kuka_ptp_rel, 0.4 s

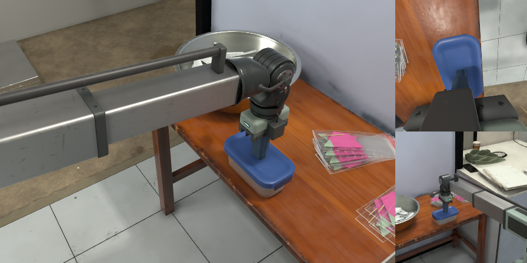R joints -44 84 219 219 0 -84 89, 722 646 76, 0 0 -100, -71 -70 0, 0. Camera 701 35 687, -14 72 -68, 98 19 0

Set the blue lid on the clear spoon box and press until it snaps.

PTP_REL {A1 0.02, A2 4.72, A3 -8.4, A4 -8.3, A5 0.01, A6 -4.78, A7 -0.02}
GRIP(40.0)
